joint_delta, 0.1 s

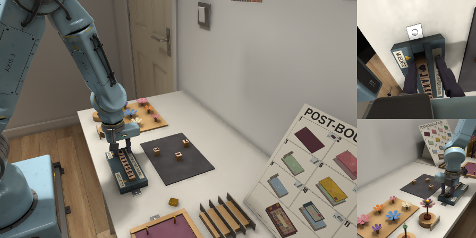R joints 3 25 17 139 -28 21 -60, 386 65 37, 0 0 -100, 100 -1 0, 32. Torso joints 462. Camera 269 -642 549, 37 78 -49, 90 -43 -1

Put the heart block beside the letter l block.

R503495503503502503498500
